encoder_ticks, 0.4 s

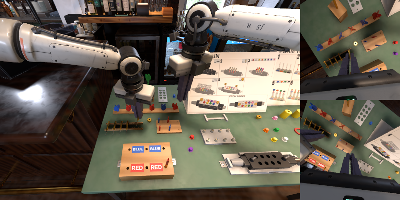R joints 107 26 -98 85 -75 91 -148, 503 -114 1033, 0 0 -100, 44 -90 0, 6. L joints 110 18 -116 95 103 -66 54, 485 56 944, 11 -3 -99, -29 -96 -1, 7. Torso joints 377. Base. Camera 152 1 1351, 72 1 -69, 2 -100 0
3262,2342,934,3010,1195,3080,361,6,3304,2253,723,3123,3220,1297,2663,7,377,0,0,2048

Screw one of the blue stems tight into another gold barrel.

3317,2297,995,2965,1237,3169,201,0,3365,2386,692,3439,2772,1509,2875,0,377,0,0,2048
